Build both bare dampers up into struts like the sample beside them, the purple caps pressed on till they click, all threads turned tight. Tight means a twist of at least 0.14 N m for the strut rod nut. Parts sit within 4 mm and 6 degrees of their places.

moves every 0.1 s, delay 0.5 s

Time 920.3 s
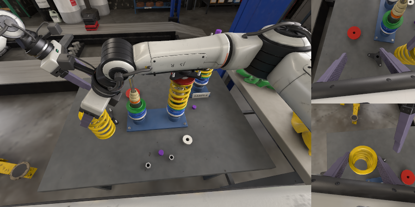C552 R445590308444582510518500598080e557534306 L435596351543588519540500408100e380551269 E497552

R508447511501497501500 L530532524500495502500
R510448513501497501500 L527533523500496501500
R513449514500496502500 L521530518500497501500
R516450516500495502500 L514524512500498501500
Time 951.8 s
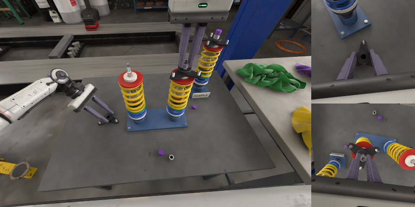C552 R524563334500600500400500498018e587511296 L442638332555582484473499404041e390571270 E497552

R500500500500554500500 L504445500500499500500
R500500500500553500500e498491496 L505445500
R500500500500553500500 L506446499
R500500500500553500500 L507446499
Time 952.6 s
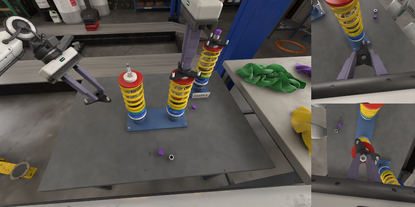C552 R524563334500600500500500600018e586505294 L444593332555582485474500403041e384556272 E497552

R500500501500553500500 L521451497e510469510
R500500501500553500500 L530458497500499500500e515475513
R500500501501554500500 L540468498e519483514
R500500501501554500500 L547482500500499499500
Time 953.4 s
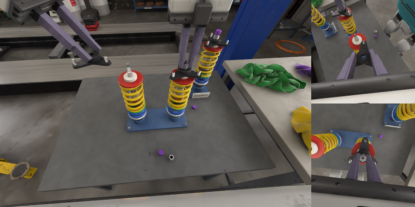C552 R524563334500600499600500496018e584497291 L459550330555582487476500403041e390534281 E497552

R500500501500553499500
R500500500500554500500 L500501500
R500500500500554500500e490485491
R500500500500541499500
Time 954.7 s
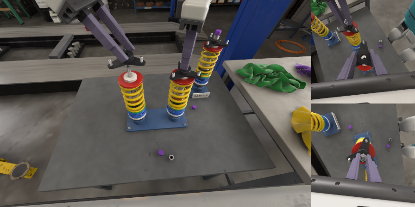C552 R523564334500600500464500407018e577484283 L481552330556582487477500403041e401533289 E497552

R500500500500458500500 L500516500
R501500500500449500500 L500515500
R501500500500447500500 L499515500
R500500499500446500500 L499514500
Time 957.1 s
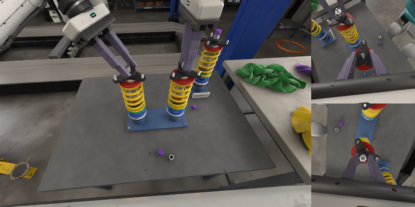C552 R524564334500600500476500597030e586506295 L481566330555582483470500404041e400541288 E497552

R500500500500450500500
R500499500500469500500
R500500500500489500500
hold
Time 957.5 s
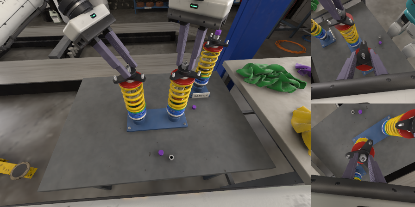C552 R524564334500600500413500549030e587510296 L481566330555582483470500404041e400541288 E497552

hold
R500500500500500500479 L500500500500500500520
hold
hold
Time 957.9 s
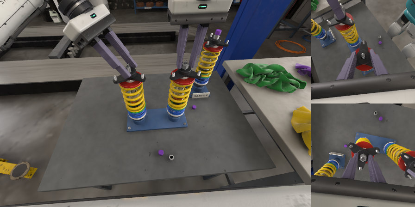C552 R524564334500600500401500485030e587512297 L481566330555582483470500405041e400541288 E497552

hold
hold
hold
R500500500500504500500 L499498500
R500500500500523500500 L495488499500499500500
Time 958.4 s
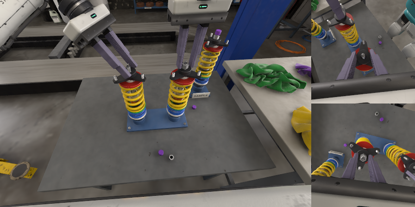C552 R524564334500600500401500483030e587512297 L481566330555582483470500405044e400541288 E497552

R500500500500543500500 L492476496500498500500
R500500500500551500500 L498469483499495500500
R500500500500553500500e499490496 L507469470499493499500
R500500500500553500500 L516484460500491500500
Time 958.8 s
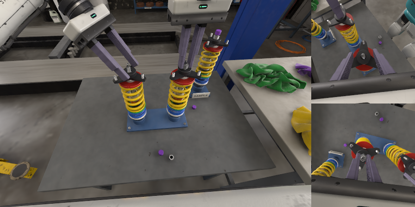C552 R524564334500600500401500484018e587512297 L481566330555582483470500405061e400541288 E497552

R500500500500553500500 L520504457500491503500
R500500500500554500500 L519524460500492505500
R499500500500554500500 L517537466500492506500e491506494
R499500500500553500500e498490496 L515545472500493506500
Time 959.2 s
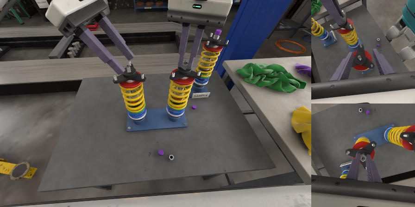C552 R524564334500600500411500545018e587511296 L480555325556582486476500403061e398537287 E497552

R499500500500553500500 L515547475500494506500
R499500500500553500500 L515549478500494505500
R499500500500553500500 L517549479500494505500
R499500500500554500500e498489495 L520547480500494504500
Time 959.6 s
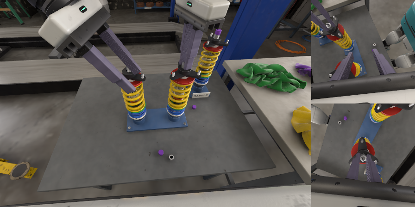C552 R524563334500600500471500596018e587507295 L488559307553585494489500401061e392536283 E497552

R499500501500554500500 L522546482500494503500
R499500501500553500500 L524547484500495503500
R500500501500553500500 L525547485499495502500
R500500501500553500500e496488494 L524547487500495501500
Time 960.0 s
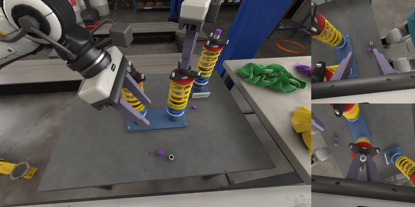C552 R524564334500600500548500588018e586503293 L494580297545589500499500400061e392541283 E497552

R500500501500554500500 L522548490500495501500
R500500501500554500500 L520549494500496500500
R500500501500553500500 L517548497500497500500
R500500501500553500500 L512539498
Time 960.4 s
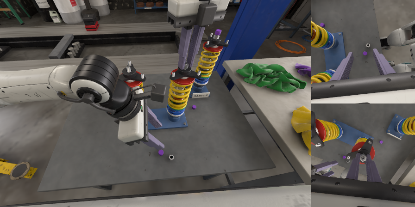C552 R524564334500600500597500526018e585499292 L505601289540591503507500400061e401549288 E497552

R500500501500554500500e493487492 L507528500
R500500501500554500500 L503515501
R500500501500553500500
R501500500500553499500 L500500500
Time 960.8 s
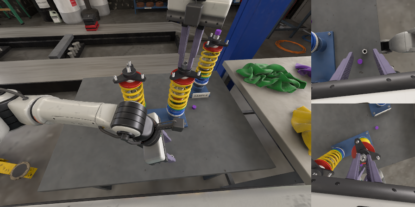C552 R523564334500600500585500448018e583494289 L514623285539592505514500401061e412562290 E497552

R501500500500550499500
R501500500500531499500
hold
R501500500500501500500
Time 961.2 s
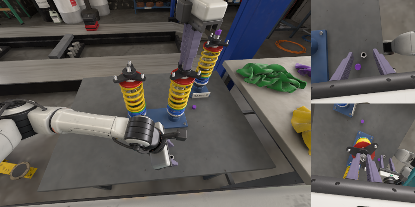C552 R523564334500600500521500402018e581489286 L517633285539592506515500401061e416569288 E497552

hold
hold
R500500500500500500512 L502510500500499500475
R500500500500499500500 L503519501
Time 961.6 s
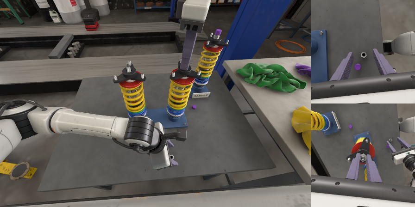C552 R523564334500600500465500406018e578485283 L517633285539592506515500401061e416569288 E497552

L504520501
R501500500500497500500 L504516501
R500500500500479500500 L502510500
R500500500500458500500
R500500500500448500500
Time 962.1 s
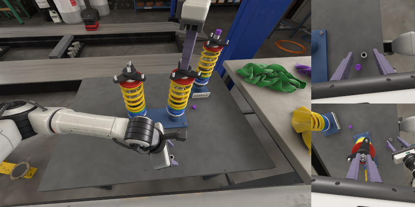C552 R523564334500600500465500406018e578485283 L517634285539592506515500401061e416570288 E497552

R500500500500447500500e506509506
R500500500500447500500
R500500500500446500500
R500501500500446500500
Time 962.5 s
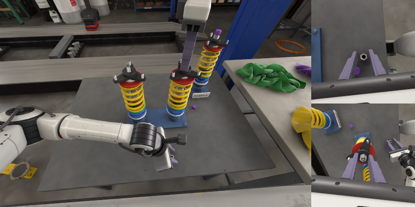C552 R523564334500600500478500402030e579486284 L518641285539592506515500401036e418574286 E497552

R500500500500447500500
R500500499500447500500
R500500500500447500500e504508504
R500500500500447500500
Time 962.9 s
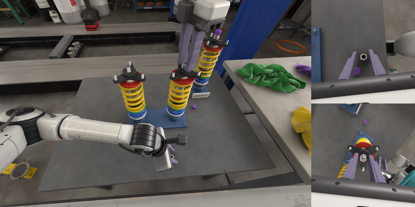C552 R524564334500600500554500416030e582491287 L518641285539592506515500401036e418574286 E497552

R499500500500447500500
R500501500500447500500
R500500500500447501500
R500500500500446500500e503508503
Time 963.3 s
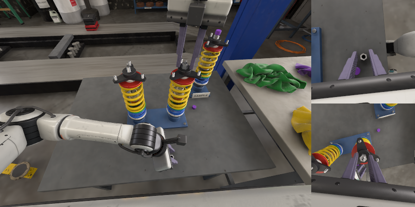C552 R524564334500600500598500481030e584496290 L518642285539592506515500401036e417574286 E497552

R500500500500446500500
R500500500500447500500
R500500500500447500500
R500500500500447500500e500507503
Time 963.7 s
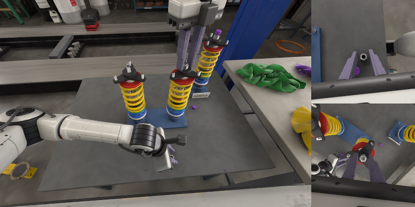C552 R523564334500600500582500557030e585501292 L518642285539592506515500401036e417574286 E497552

R500500500500447500500
R500500500500447500500
R500501500500446500500
R500500500500446500500e500505502
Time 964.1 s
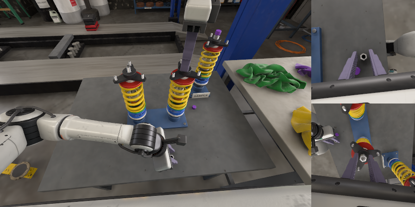C552 R524564334500600500515500599030e587505294 L518642285539592506515500401036e418574286 E497552

R500500500500447499500
R500499500500447499500
R500500500500450500500
R500501500500469500500
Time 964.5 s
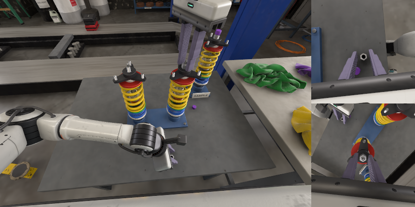C552 R524564334500600500440500580030e587508295 L518641285539592506515500401036e417574286 E497552

R500501500500489500500
hold
R500500500
R500500500500501500479 L500500500500500500474
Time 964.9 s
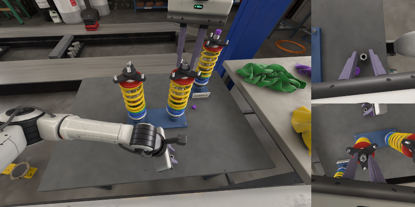C552 R524564334500600500401500511030e587511297 L518641285539592506515500401036e417574286 E497552

hold
hold
hold
hold
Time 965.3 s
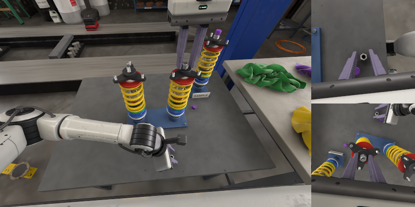C552 R524564334500600500401500483030e587513297 L518641285539592506515500401036e417574286 E497552

hold
R500500500500503500500 L500498500
R500500500500521500500 L499487500
R500500500500541500500e500492497 L497473501e498483508
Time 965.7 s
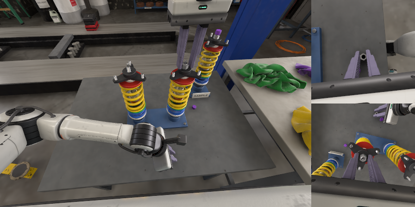C552 R524564334500600500401500484018e587513297 L518641285539592506515500401018e417574286 E497552

R500500500500550500500 L492460503500500501500
R500500500500551500500 L488452506
R500500500500551500500 L482451508500499500500
R500500500500551500500 L478452510500498500500
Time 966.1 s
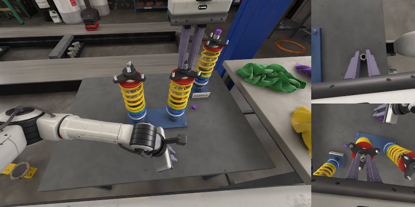C552 R524564334500600500401500490018e587513297 L518640285539592506515500401018e417574286 E497552

R500500500500551500500e499490496 L475453511
R500500500500551500500 L472455513499499501500
R500500500500551500500 L471456514
R500500500500551500500 L471456514500499500500
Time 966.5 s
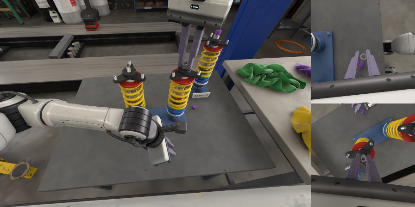C552 R523564334500600500419500559018e587510296 L514622287539592507516500401018e415564290 E497552

R500500500500552500500 L472456514
R500500500500552500500e498490496 L473455515
R500500500500551500500 L474455517
R500500500500551500500 L476455519
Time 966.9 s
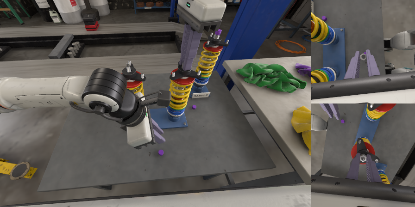C552 R524564334500600500484500599018e587506295 L503602292538592507518500402018e404552289 E497552

R500500500500551500500 L479455522
R500500500500551500500e497489495 L481456526
R500500500500551500500 L486459532500501501500
R500500500500551500500 L491464537
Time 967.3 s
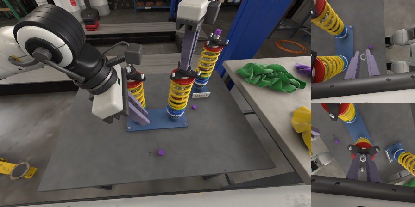C552 R524564334500600500558500582018e586503293 L491582298539592508519500402018e394542284 E497552

R500500500500551500500 L497471543
R500500500500551500500e495488494 L500480544501499500500
R500500500500546500500 L502494536
R500500500500539500500 L503506524
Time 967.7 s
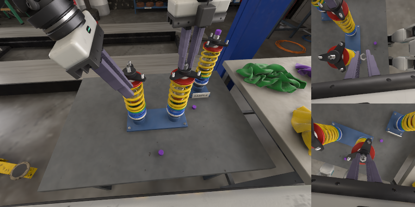C552 R524564334500600500598500519018e585499291 L481562309539592507519500402018e391533282 E497552

R500500500500532500500 L502508512501499500500
R500499500500528500500
R500499500500524500500
R500499500500520500500 L500500501
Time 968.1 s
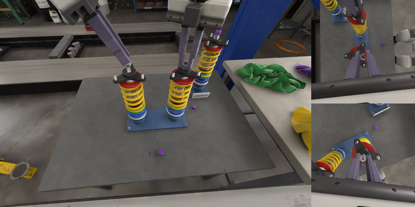C552 R523564334500600500584500446018e583495289 L480551326538592506518499402018e399527286 E497552

R500499500500512500500
R500499500500505500500 L500500500
hold
hold
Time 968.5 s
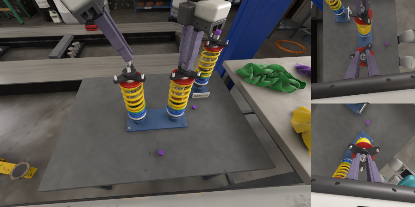C552 R524564334500600500552500414018e582492287 L481553331538592507519500402018e401527288 E497552

hold
hold
hold
hold
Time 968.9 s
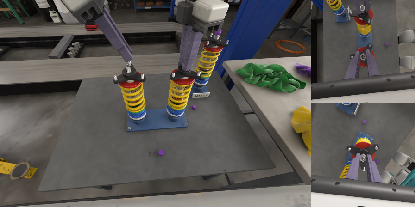C552 R523564334500600500539500408019e582491287 L481553331538592507519500402018e401527288 E497552

hold
R500499500500501500516
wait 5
R500500500500489500500 L500503500
R500499500500470500500 L500507500
R500498500500457500500 L500510500
R501499500500453500500e503507504 L500511500
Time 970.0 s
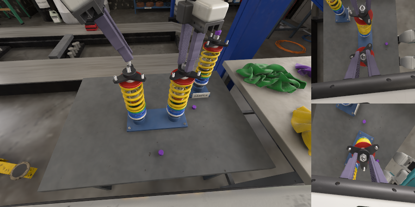C552 R523564334500600500539500408035e582491287 L481553331538592507519500402018e401527288 E497552

R500499500500452500500 L500510499
R500498500500452500500 L500509499
R500498500500452500500 L500509500
R500498500500453500500 L500509500
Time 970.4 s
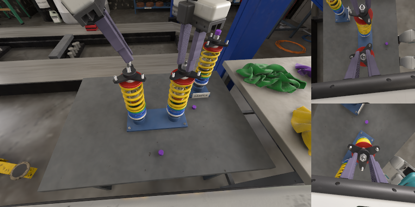C552 R523564334500600500557500418035e582492288 L481555331538592507519500402018e401528288 E497552

R500499500500453500500 L500507500
R500499500500452500500
R500499500500463500500e502504501
R500499500500482500500
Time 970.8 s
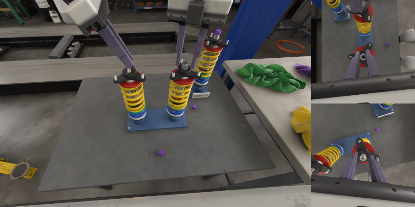C552 R523563334500600500597500476035e584496290 L481559331538592507519500402018e400530288 E497552

hold
hold
hold
hold
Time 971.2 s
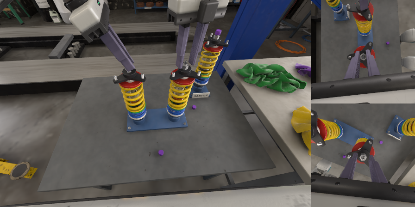C552 R524562334500600500589500546035e585500292 L481561331538592508519500402018e399532287 E497552

hold
R500501500
hold
hold
hold
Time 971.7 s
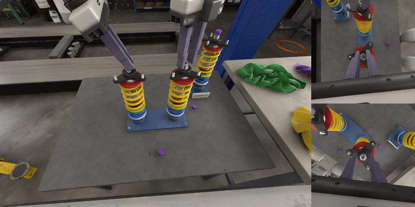C552 R524562334500600500581500559035e585500292 L481561331538592508519500402018e399532287 E497552

L500500500500500500500
hold
hold
hold
R500500500500500500503 L500500500500500500517
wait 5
R502498499 L500500500499500503500
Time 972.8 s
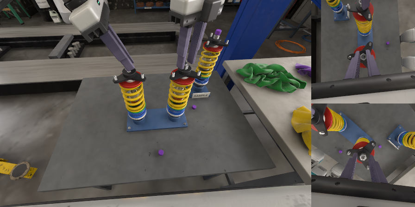C552 R524562334500600500581500559035e585500292 L481561331538592508519500402018e399532287 E497552

R507493495501498501500 L499501500498500509500
R512490490502495502500 L498502499497500515500
R516491488502495502500 L498502498497500518500
R520495488501495501500 L497502499497500518500e528475508
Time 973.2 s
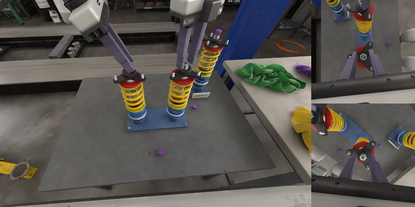C552 R524562334500600500581500559038e585500292 L481561331538592508519500402035e399532287 E497552

R525499486501493501500 L496502500497500517500e527472505
R532505486502491502500 L497501500497492514500e522469500
R539515490502490502500 L499500499498472508500e512469495
R541527496501491502500 L499500500499455502500
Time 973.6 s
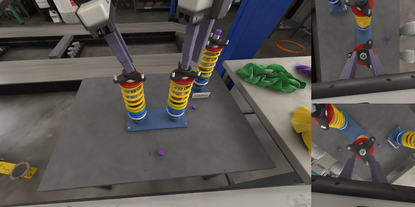C552 R527559331498600502578500563038e589499290 L480562331523597504519500402035e405528290 E497552

R535537506500492501500 L499500501500448500500
R528543515500494499500 L499500501500448500500
R523546520500495498500 L500500500500448500500e500490496
R518548523499496499500 L500500499501448500500
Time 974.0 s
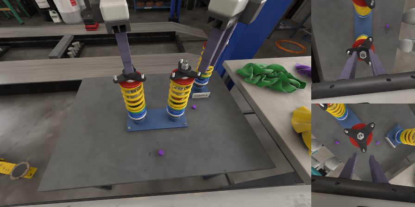C552 R539560326495600505570500571038e603502283 L479563330500600500529500404035e416516292 E497552

R514549524499497499500 L500500500501448500500
R510549524499498498500e491515514 L500500500500448499500
R507549524500499498500e487515517 L500500500500448499500
R502549523500499498500e485517518 L500500500500448500500
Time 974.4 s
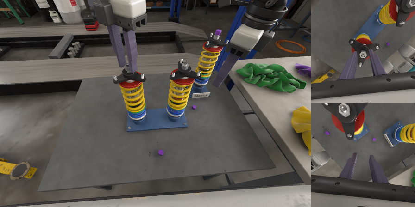C552 R554577329494600505562500578038e615512278 L479563330500600500587500451035e417510291 E497552

R497551521499499498500e481519520 L501500500500448500500
R492551518 L500500500500448500500
R486549514500499499500 L499500500500448500500
R484544510500499499500 L500500500500448500500
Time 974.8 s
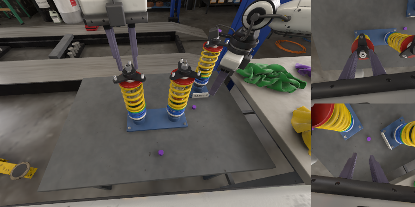C552 R560598340496600502558501581038e613520282 L479562330500600500596500527035e417506289 E497552

R486535506500499499500 L500500500500448500500
R491523503 L500500500500456500500
R496510501 L500499500500477500500
L501500500500493500500
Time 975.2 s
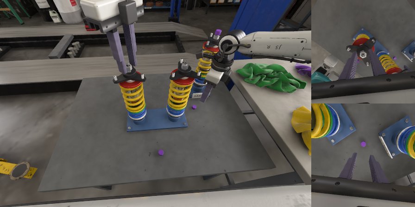C552 R558621348499600500557501582038e605529291 L479563330500600500549500587035e418502287 E497552

hold
L500500500
R500503500 L499500500500501500474
R500512500
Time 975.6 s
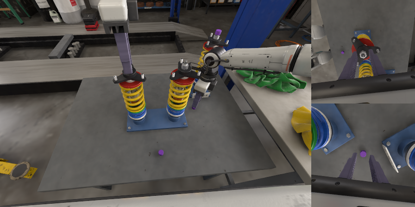C552 R553634350500600499556501583038e597537297 L479563330500600500483500599035e419499286 E497552

R500519500 L500500500500501500500
R500519501
R500515500 L500500500500508500500
L500500500500529500500
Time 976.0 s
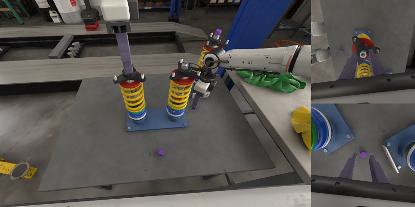C552 R553634350500600500556500583038e597538297 L479563331500600500481500598035e419499286 E497552

R500502500 L500500500500547500500e498506503
L500500500500554500500
L500500500500555500500
L500500500499555500500
